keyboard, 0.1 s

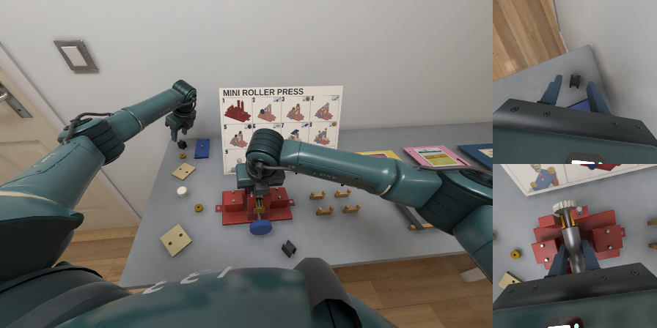R 29 411 320, -3 95 30, 100 0 9, 27. L -275 427 613, -36 91 18, 47 1 88, 47. Base. Camera 497, 0 70 72, 100 0 0

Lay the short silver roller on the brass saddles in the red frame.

R> x26 L> f5 w1 q1 x8
